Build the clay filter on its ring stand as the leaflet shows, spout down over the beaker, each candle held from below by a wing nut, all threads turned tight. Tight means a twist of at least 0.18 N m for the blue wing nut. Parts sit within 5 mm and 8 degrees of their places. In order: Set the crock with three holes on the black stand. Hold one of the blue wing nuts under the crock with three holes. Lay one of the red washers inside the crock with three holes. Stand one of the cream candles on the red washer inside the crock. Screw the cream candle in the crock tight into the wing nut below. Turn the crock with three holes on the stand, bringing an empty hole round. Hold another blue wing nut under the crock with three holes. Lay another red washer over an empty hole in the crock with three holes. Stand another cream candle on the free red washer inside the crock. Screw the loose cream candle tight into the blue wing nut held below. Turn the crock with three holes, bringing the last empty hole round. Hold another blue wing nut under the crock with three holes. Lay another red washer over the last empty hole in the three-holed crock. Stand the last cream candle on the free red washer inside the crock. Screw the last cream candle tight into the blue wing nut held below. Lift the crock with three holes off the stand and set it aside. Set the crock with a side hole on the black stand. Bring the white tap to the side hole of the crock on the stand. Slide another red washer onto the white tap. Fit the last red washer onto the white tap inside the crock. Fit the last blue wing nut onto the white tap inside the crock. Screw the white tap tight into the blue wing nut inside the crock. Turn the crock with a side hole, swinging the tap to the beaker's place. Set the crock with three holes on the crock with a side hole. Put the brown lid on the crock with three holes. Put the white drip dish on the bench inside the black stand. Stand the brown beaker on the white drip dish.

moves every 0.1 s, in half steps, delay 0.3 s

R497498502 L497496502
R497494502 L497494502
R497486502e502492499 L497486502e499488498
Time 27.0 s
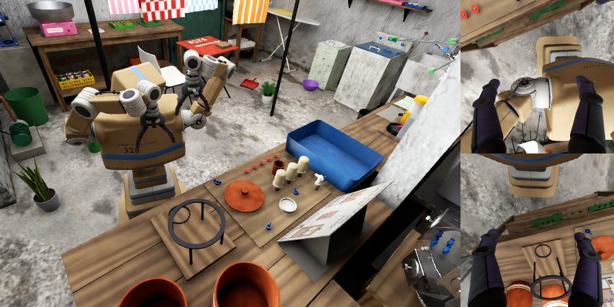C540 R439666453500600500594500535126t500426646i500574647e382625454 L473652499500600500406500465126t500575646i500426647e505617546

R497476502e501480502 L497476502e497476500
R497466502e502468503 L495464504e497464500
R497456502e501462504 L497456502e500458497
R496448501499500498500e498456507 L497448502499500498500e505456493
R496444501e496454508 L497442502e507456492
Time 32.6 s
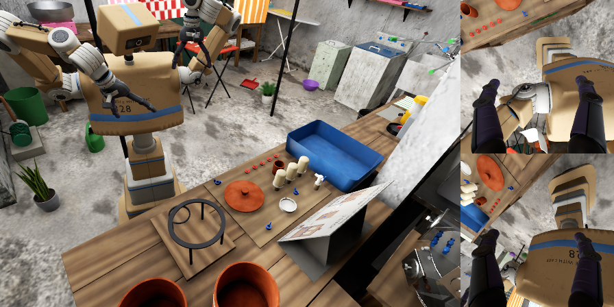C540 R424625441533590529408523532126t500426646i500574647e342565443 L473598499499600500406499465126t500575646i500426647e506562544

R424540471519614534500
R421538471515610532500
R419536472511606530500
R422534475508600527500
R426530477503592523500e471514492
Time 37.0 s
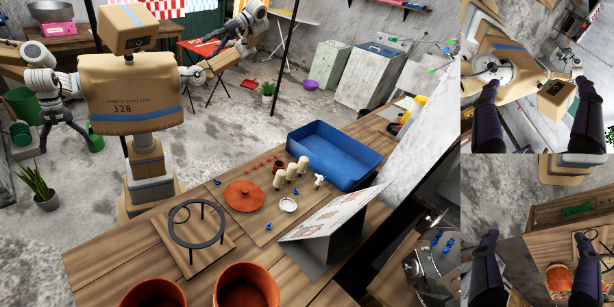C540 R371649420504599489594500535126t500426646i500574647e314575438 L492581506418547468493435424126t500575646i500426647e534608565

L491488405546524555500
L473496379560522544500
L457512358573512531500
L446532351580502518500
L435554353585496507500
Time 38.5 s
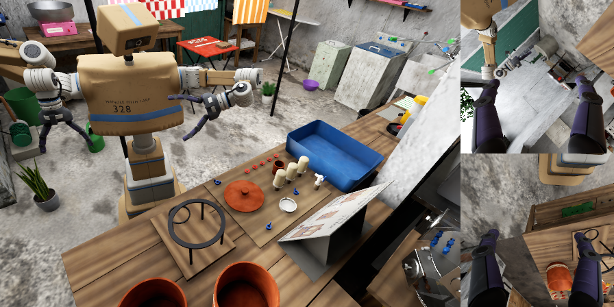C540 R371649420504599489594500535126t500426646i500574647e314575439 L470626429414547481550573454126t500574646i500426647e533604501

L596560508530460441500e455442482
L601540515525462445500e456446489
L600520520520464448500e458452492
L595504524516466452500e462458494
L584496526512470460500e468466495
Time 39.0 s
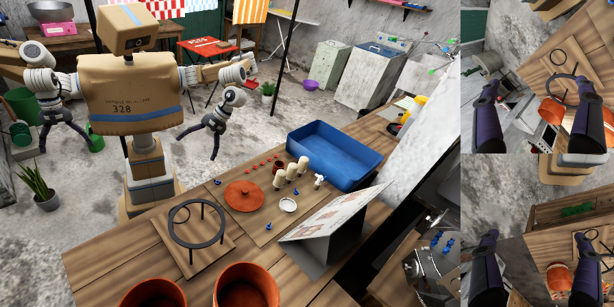C540 R371649420504599489594500535126t500426646i500574647e314575439 L490650427457588482590544501126t500574646i500426647e523589497

L570490524510476467500e472474497
L557488521507480474500e476480496
L540488515504486482500
L523492510501492489500
L509496508501496494500
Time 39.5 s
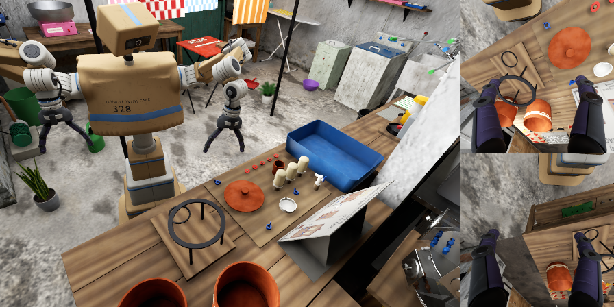C540 R371649420504599489594500535126t500426646i500574647e314575438 L514650433496599487595507530126t500574646i500426647e516580498

hold
hold
hold
hold
hold
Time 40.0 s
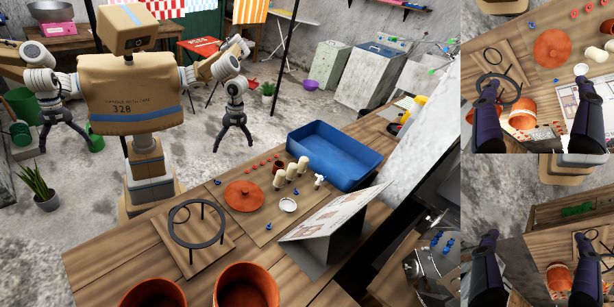C540 R371649420504599489594500535126t500426646i500574647e314575438 L519649435504599488594500535126t500574646i500426647e515579498

L495496504
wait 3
L500498503 B501500502
B506499509
B515498521
B525496534
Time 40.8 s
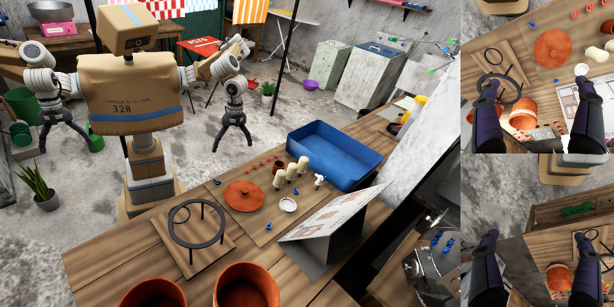C540 R371649420505599489593500536126t500426646i500574647e314575438 L519649435504599488593500536126t500574646i500426647e515579498

B533496544
B537495550
B539495555
L498494508500500500500 B540495557
B537496551
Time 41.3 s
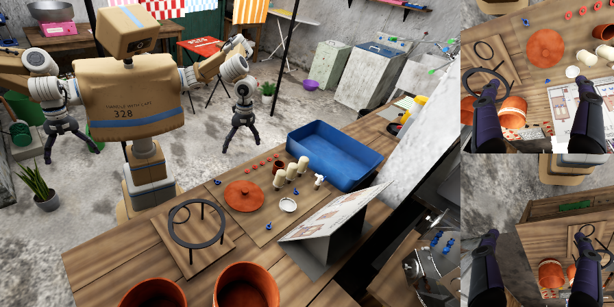C540 R387649403506599490588500547126t500426646i500574647e328575414 L531649436506599489588500547126t500574646i500426647e519579499

B531496543
B525497534
B515498520
hold
hold
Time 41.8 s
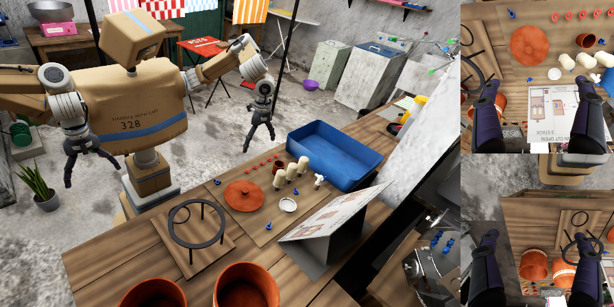C540 R412649384507599491578500562126t500426646i500574647e351575386 L548649443507599490579500562126t500574646i500426647e525579503

hold
hold
hold
R510492481505508496500t500509500i500491500e503498501 L488476509e484482504
R520488461510518492500t500512500i500488500e504498500 L469456520499500503500e477468517
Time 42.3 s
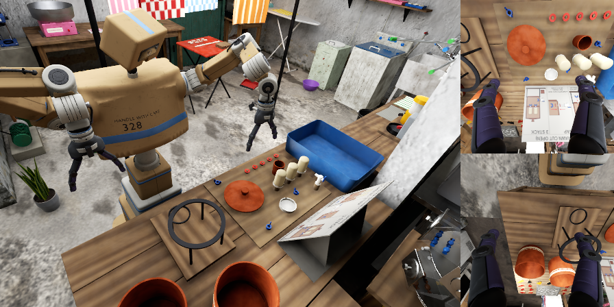C540 R413649384508599491578500563126t500426646i500574647e353575384 L549649444507599490578500562126t500574646i500426647e525579502

R531504435515530488500t500511500i500489500e515516482 L442462534500500504500e482468539
R542530416518538485500t500508499i500490499e525536463 L424490543500500506500e495482551
R548546405518546485500t500506500i500489500e530548455 L417510546e505494554
R550550405516552486500t500506500i500489500e534554453 L415518546e510502550
R549548407513558484500t500506500i500488500 L413520547e509504541
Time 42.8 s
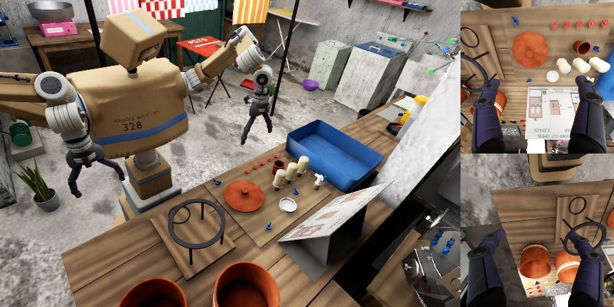C540 R419650372514599500588488546105t500439646i500560647e355578381 L538643449505599490578502562126t500574646i500426647e522573511

R546546411510558486500t500507500i500489500 L415520547502500499500
R546548410505558490500t500507500i500489500 L424518543501500497500
R548548410503558490500t500508500i500488500 L438516534501500497500
R550546411499558492500t500508500i500488500 L465510520
R550546411495556493500t500508500i500488500
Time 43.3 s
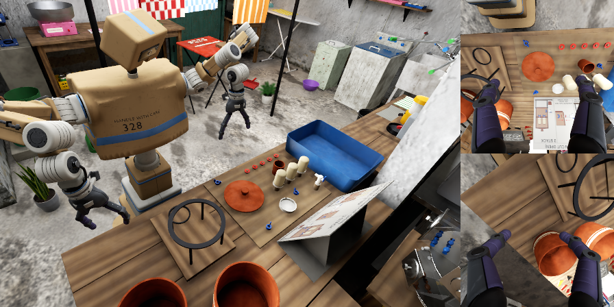C540 R432664347525597502597475496078t500449646i500544647e365590371 L517649461507599490578500562126t500574646i500426647e524573522

R553548412492554495500t500508500i500488500 L497498503501500502500
R550550415490548495500t500509500i500493500
R540550434490536497500t500512500i500494500
R529548453493526498500t500512500i500496500
R517530477495514498500t500512500
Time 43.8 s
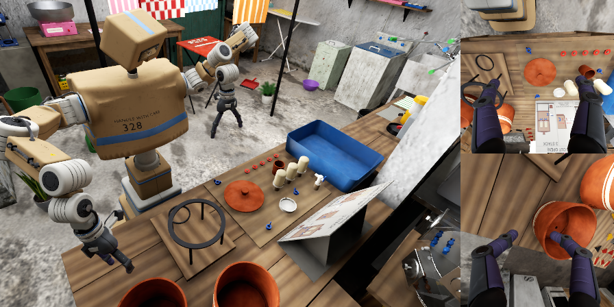C540 R446678321527595486581470451047t500463646i500527647e385603369 L513650463508599491578500562126t500574646i500426647e524573522

R506512493t500506498i500488496
R499500503497502499500t500504500i500499500
hold
hold
hold
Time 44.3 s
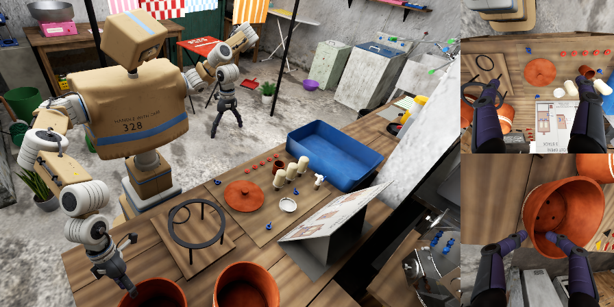C540 R449684316526595481577468444026t500476645i500518645e393610370 L513650463507599491578500562126t500574646i500426647e524573523

hold
L499498503
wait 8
R498524505
R496550506
R496568506 L498498501
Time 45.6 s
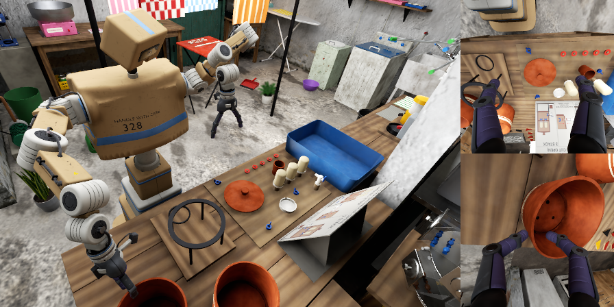C540 R449684316526595481576468444029t500477646i500523647e393610370 L513650463507599491578500562126t500574646i500426647e524573523

R496566506e499532492
R496564506e503532497
R496554506e508536497
R500532504
R499510503
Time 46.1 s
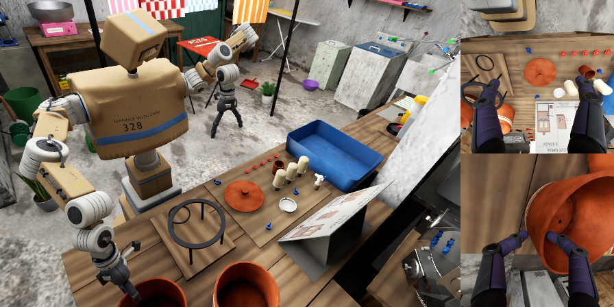C540 R449698317526595481577468444030t500477646i500523647e392617368 L513650463507599491578500562126t500574646i500426647e524573522

hold
Rt500505500i500495500
hold
Rt500506500i500494500
Rt500505500i500494500
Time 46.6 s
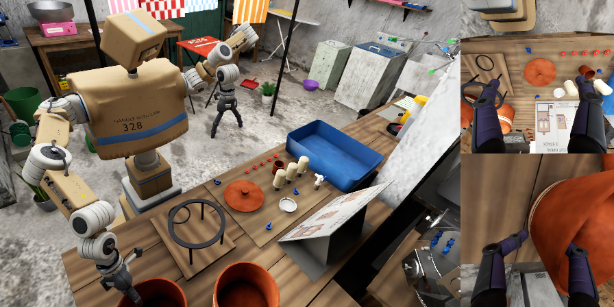C540 R449705317526595481576468444029t500477646i500523647e392621368 L513650463507599491578500562126t500574646i500426647e524573522

Rt500505500i500495500
Rt500505500i500494500
Rt500505500i500494500
Rt500506500i500494500
Rt500500499i500494500
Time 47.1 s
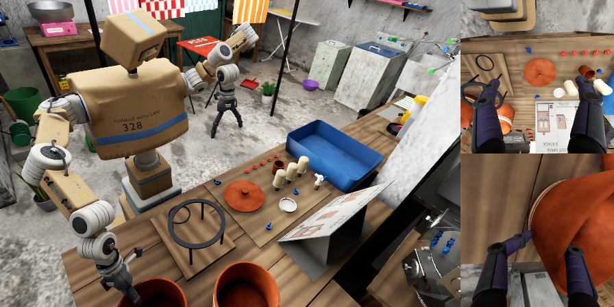C540 R449704317526595481576468444013t500485646i500514647e392621368 L513650463507599491578500562126t500574646i500426647e524573522

Rt500499499i500494499
Rt500508497i500491496
Rt500520491i500478487
Rt500524488i500473483
Rt500516492i500481489
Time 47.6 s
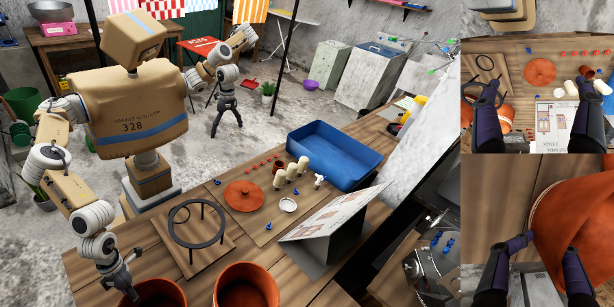C540 R449704317526595481576468444005t500486646i500507647e393621368 L513650463507599491578500562126t500574646i500426647e524573522

Rt500514494i500483491
R499496503497500499500t500518491i500477486
R497498503491500488500t500515493i500480489
R497498503484498480500t500518491i500477486
R497496503482498475500t500521490i500473483
R499494503481500473500t500515493i500480489
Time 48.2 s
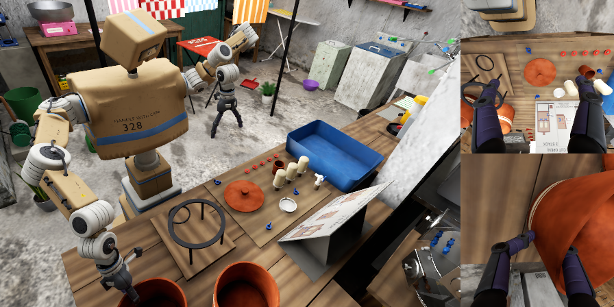C540 R449705317528593479576465445001t500490646i500507646e389620367 L513650463507599491578500562126t500574646i500426647e524573522

R502492499481500471500t500518492i500480489
R504490499478500470500t500522490i500477487
R504484499481500473500t500527487i500475485
R506478500483498478500t500531484i500473484
R506466500487498483500t500534481i500471481
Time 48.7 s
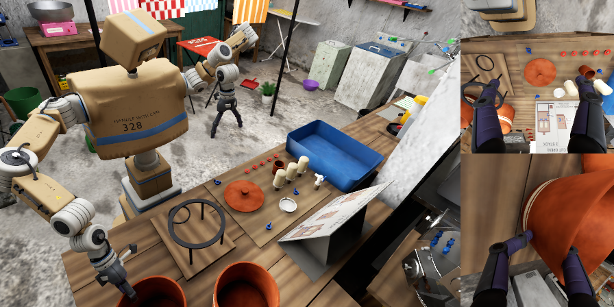C540 R449704317545583467567444451005t500484647i500505644e372622363 L513650463507599491578500562126t500574646i500426647e524573522

R504456500t500537480i500470481
R501458502i500469479
R503454501i500466476
R500446504
R500446504
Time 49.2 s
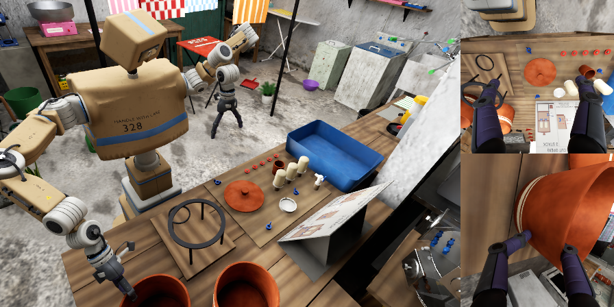C540 R450698316550578463564438454005t500483648i500505645e367621362 L513650463507599491578500562126t500574646i500426647e524573523

R501458504e487488500
R501478504e489498500
Re494508500
R501486502493500488500
R501488504493500486500 L500498504
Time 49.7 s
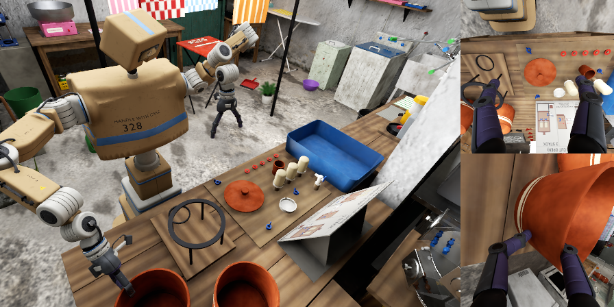C540 R449692317550578463564438454005t500483648i500504645e365617363 L513650463507599491578500562126t500574646i500426647e524573523

hold
R500486504491500488500
hold
hold
R501486504494500489500
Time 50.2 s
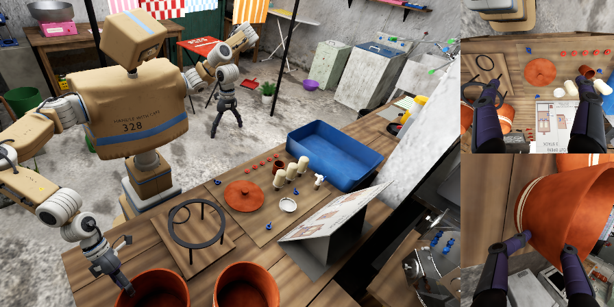C540 R449692316552577462562436455005t500483648i500504645e364617363 L513650463507599491578500562126t500574646i500426647e524573523

hold
R502474512494496489500
R506452528494492489500
R511430541494490489500
R514418548495488491500e500460504
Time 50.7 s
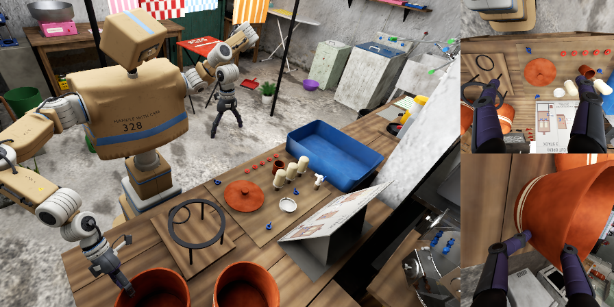C540 R450691317553576462562435456005t500483648i500504645e363617363 L513650463507599491578500562126t500574646i500426647e524573523

R514414550495484491500e503454508
R515412552497482491500e500466506
R512414551497482491500e500472506
R511416552497482491500e501470508
R512416551497482491500e503472509
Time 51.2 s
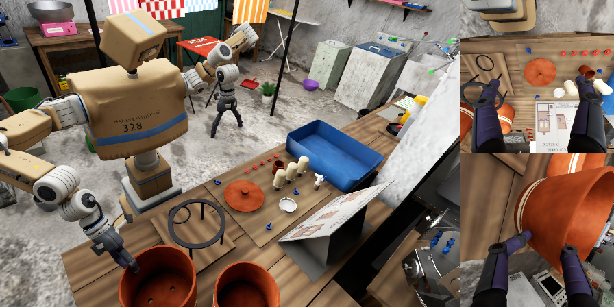C540 R453672329557576469567436464005t500483648i500504645e361606365 L513650463507599491578500562126t500574646i500426647e524573523

R513414553497482491500e508472510
R515422556497482491500e508476510
R515432565498482490500e510478509
R519448574498480490500e514484508
R522466582498480490500e517492505
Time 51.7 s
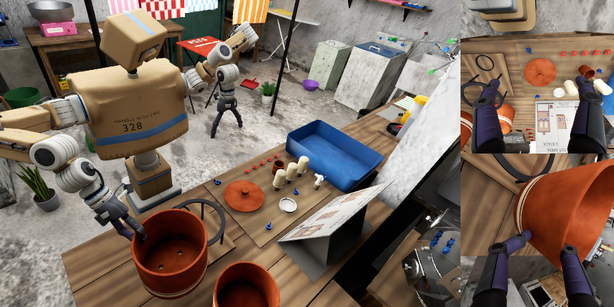C540 R457654343560577479573437475005t500483648i500504645e361596368 L513650463507599491578500562126t500574646i500426647e524573523

R521488584498482490500e520502501
R521504584498484490500e521508499
R519516580500484489500
R518522578500484489500
R514524567501486491500
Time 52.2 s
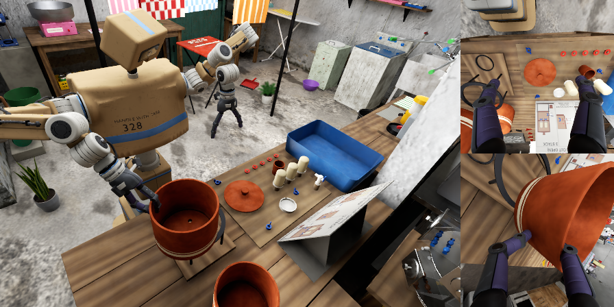C540 R463651362561578487577438485005t500483648i500504645e365592370 L513650463507599491578500562126t500574646i500426647e524573523

R511524553501490491500
R507526536501492491500
R502522516500496489500
R497514503
hold
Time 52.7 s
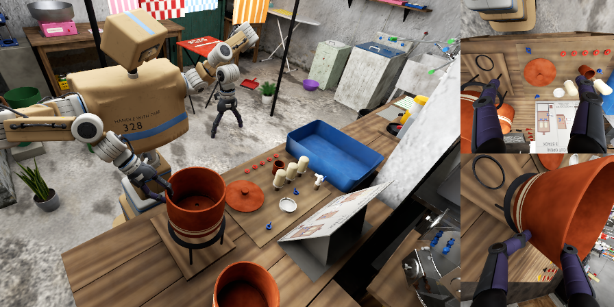C540 R467660377561579495579439494005t500483648i500504645e372595369 L513650463507599491578500562126t500574646i500426647e524573523

hold
hold
R497488503502500489500
R497488503
R497488503504500488500
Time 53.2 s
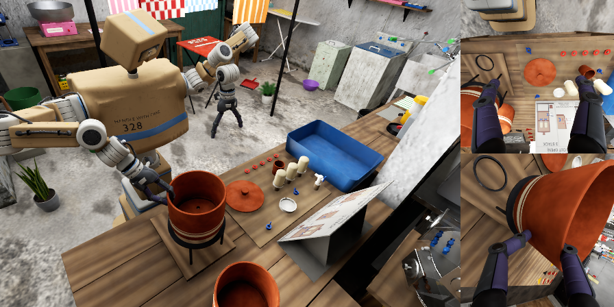C540 R467664377561579495579438494005t500483648i500504645e372597368 L513650463507599491578500562126t500574646i500426647e524573523

hold
hold
hold
hold
hold
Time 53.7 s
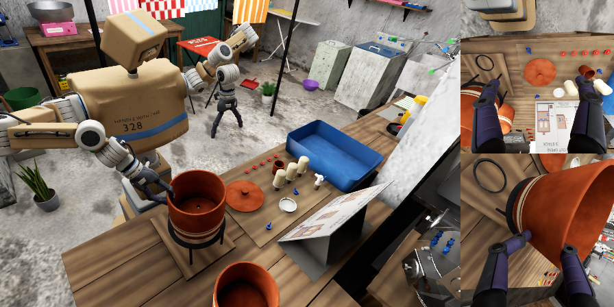C540 R467664378562578496578438493005t500483648i500504645e371598368 L513650463507599491578500562126t500574646i500426647e524573523

hold
hold
hold
hold
hold
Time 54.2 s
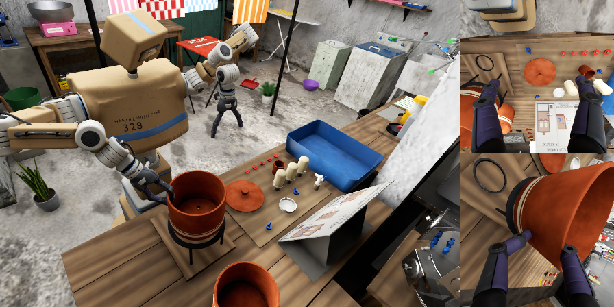C540 R467664377562578496578438492005t500483648i500504645e371598368 L513650463507599491578500562126t500574646i500426647e524573523

hold
hold
hold
hold
hold
